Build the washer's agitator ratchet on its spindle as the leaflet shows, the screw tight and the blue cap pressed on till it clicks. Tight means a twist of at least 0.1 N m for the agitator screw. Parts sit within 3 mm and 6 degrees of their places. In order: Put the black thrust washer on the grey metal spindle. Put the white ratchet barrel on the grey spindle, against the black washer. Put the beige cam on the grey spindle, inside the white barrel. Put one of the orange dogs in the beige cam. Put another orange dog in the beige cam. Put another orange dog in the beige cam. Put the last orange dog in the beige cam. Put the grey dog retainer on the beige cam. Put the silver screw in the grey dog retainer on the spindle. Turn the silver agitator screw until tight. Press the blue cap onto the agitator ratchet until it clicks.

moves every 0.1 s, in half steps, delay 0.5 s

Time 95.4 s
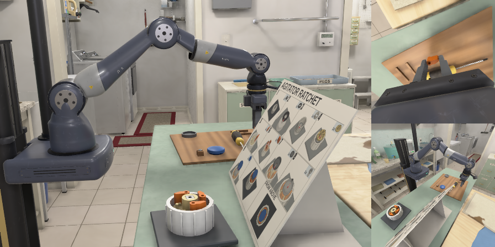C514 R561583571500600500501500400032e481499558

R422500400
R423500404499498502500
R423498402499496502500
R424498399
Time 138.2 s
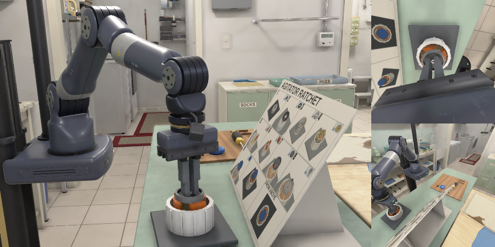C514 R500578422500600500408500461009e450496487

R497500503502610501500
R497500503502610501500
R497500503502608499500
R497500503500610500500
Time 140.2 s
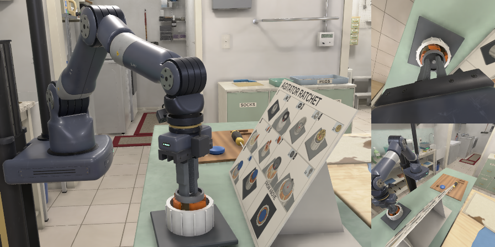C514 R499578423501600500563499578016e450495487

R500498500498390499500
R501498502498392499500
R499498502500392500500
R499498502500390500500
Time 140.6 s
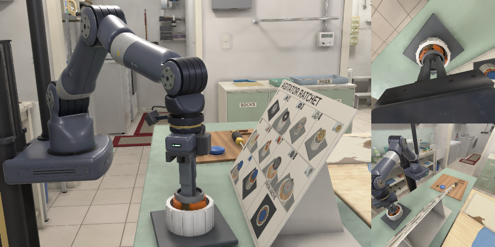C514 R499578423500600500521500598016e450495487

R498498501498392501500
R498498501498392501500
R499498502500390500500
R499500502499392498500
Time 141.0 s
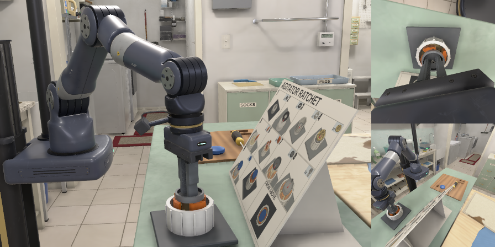C514 R499578423500600500442500581016e450495487

R498500501499394498500
R498498501498392501500
R499498502498390501500
R501498502500392500500
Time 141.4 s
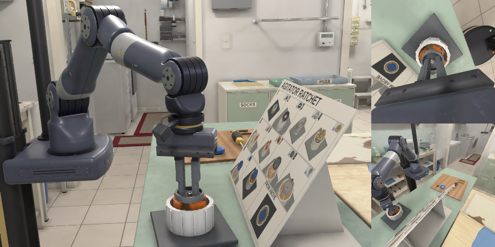C514 R499578423500600500401500512016e450495487

R499498502500392500500
R498498501498390499500
R498498501498390499500
R499498502498392501500
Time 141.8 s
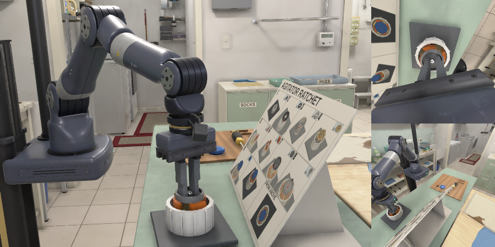C514 R499578422500600500424500435016e450495487

R499498502498392501500
R501498502500390500500
R498500501500390500500
R498500501498392499500
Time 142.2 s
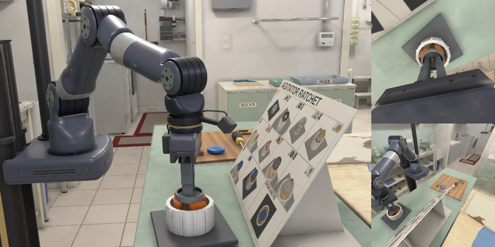C514 R499578422501600500497500400016e450495487

R499498502498390499500
R501496502498390501500
R500498500498392501500
R498500501500404500500
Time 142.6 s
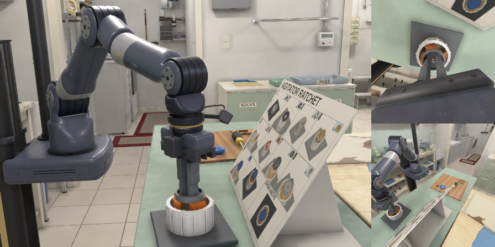C514 R499578423500600501571501430016e450495487

R499498502500442500500
R499498502499480498500
hold
R498498501500502500484
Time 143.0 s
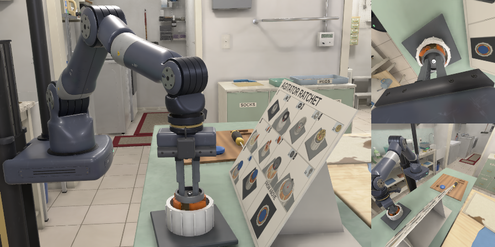C514 R499578423500600500600500505016e450495487

hold
hold
R496498501500500500500
R496498501500510500500
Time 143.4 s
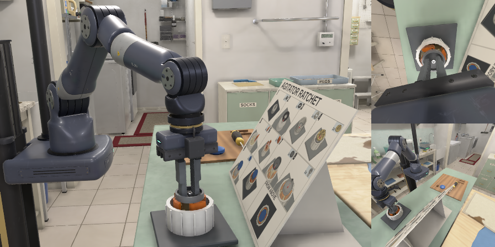C514 R499578423500600500591500541016e450495487

R496498501500550500500
R496498501500590500500
R496498501500608500500
R496498499502610501500
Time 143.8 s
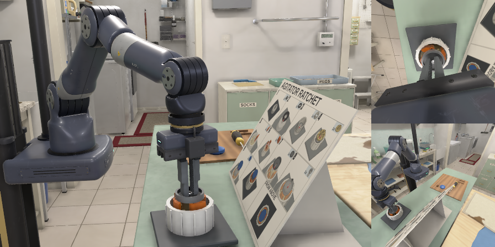C514 R499578423500600500592500540010e450495487

R496498499502608501500
R494498500501608502500
R494498500501610502500
R494498502501612502500
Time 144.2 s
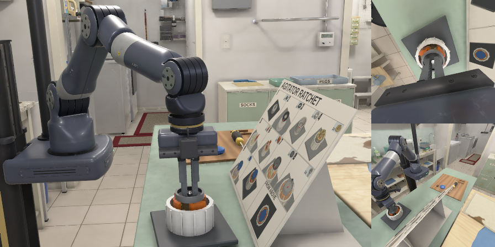C514 R500578423501600500600499495010e450495487

R494498502502610501500
R494498502502612501500
R494498502502610501500
R494498502502610501500
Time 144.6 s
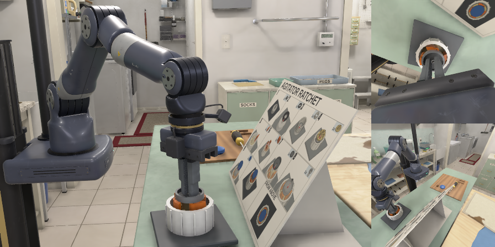C514 R500578423501600500565500424010e450495487

R492498502502610501500
R492498502502612501500
R494498502502610501500
R495498504502612501500
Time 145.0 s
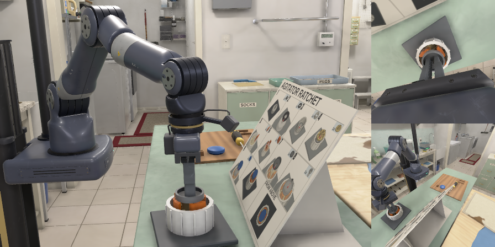C514 R500578422501600500487500401010e450495487

R495498504502610501500
R495498504502608501500
R495498504502608499500
R495498504502612499500
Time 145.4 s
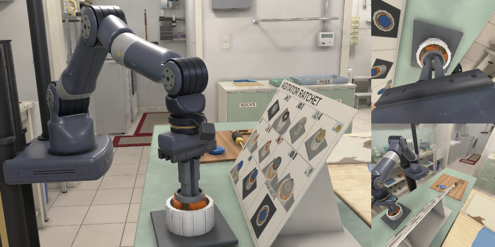C514 R500578422501600500418500443010e450495487

R495498504502608501500
R497498503502608501500
R497498503502610501500
R497498503501608502500
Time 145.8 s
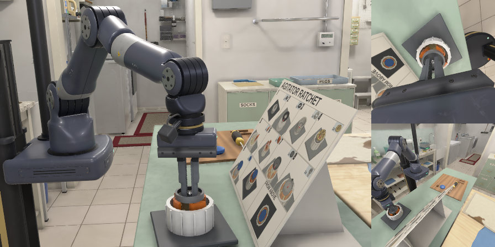C514 R500578422500600500402500521010e450496487

R497498503501610502500
R497498503502608499500
R497498503502606499500
R496498501502600501500
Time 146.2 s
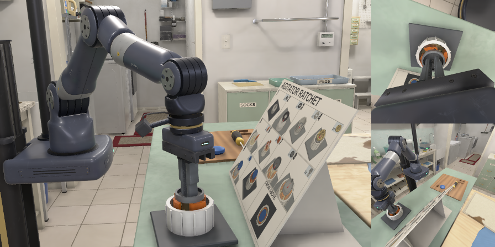C514 R499578422501600500450500586010e450495487

R496496501501560502500
R496496501500518500500
R496496501500502500500
hold
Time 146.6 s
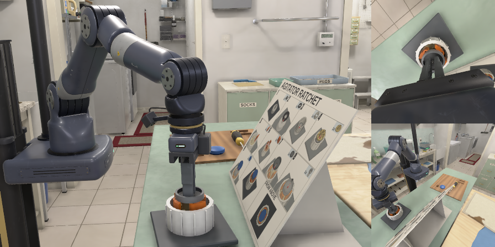C514 R499578423501600500529500596010e450495487

R496496501500500500515
R496496501500500500507
hold
hold
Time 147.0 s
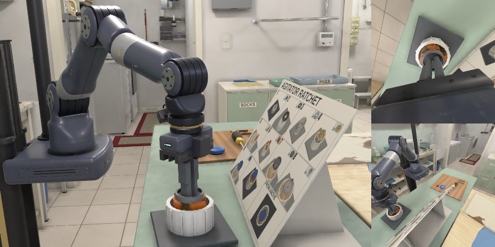C514 R499578423500600500562500578010e450495487

R501500502500488500500
R501500502498448501500
R500498500498410501500
R498498501500394500500
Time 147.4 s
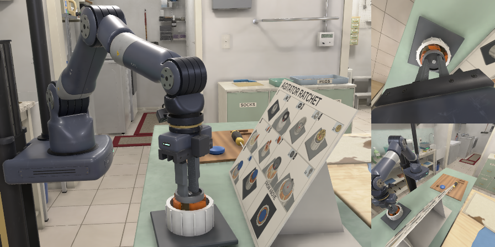C514 R499578423500600500562500578019e450495487

R499498502499392498500
R499498502499394498500
R498498501498394501500
R498500501498392501500
